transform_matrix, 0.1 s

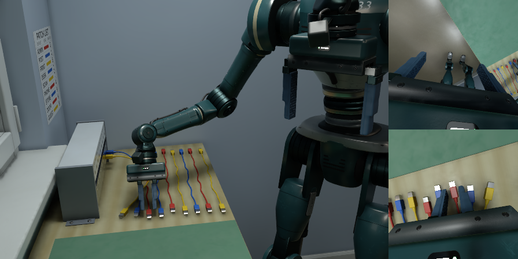R 431 -376 29, 33 38 -86, 75 -66 0, 24. L 524 181 426, 0 0 -100, 0 -100 0, 110. Base. Camera 1074 430 615, -68 -65 -33, -68 73 -4
right matrix: 0.573 0.751 0.329 0.431 0.647 -0.661 0.380 -0.376 0.502 -0.005 -0.865 0.029; gripper: 0.024
left matrix: 1.000 0.001 0.000 0.524 0.001 -1.000 0.000 0.181 0.000 0.000 -1.000 0.426; gripper: 0.110
base: 0.000 0.000 0.000

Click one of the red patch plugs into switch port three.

right matrix: 0.573 0.750 0.330 0.430 0.648 -0.661 0.377 -0.376 0.501 -0.003 -0.866 0.018
